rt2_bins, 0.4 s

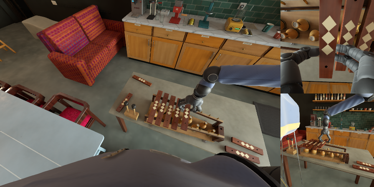R 521 -346 179, 0 1 -100, 32 95 0, 36, tips 0 -30 158, 15 29 160, -15 29 160. Base. Camera 129 -4 929, 57 4 -82, 5 -100 -1

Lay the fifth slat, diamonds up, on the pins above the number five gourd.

0 128 128 120 129 130 128 219 128 128 128 128 128 128 128 128 128 128 128 128
